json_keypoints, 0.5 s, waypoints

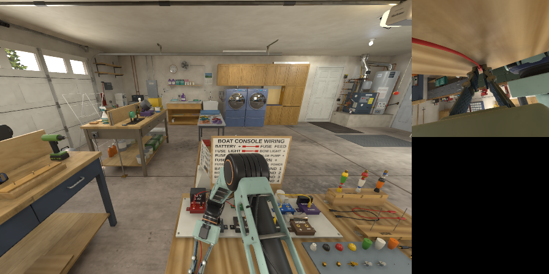R 331 180 22, -74 29 -61, -37 -93 0, 14. Base. Camera 13 136 681, 94 1 -34, 1 -100 0
{"arm": {"points": [419.5, 144.9, 95.2, 337.4, 195.7, 22.0, 325.0, 164.3, 21.9]}, "base": [0.0, 0.0, 0.000]}

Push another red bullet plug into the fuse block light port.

{"arm": {"points": [418.9, 144.3, 93.1, 334.2, 187.6, 19.3, 327.0, 168.9, 19.3]}, "base": [0.0, -0.1, 0.000]}
